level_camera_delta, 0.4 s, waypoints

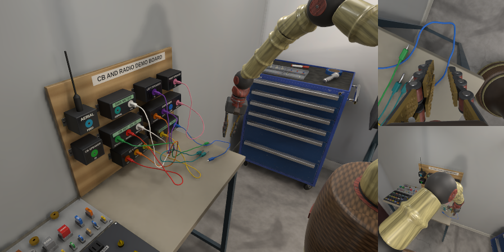R 195 645 1009, -14 99 6, 98 14 -12, 23. Camera 743, 0 52 86, 100 -1 0

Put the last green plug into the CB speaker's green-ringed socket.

R445530521494568508500
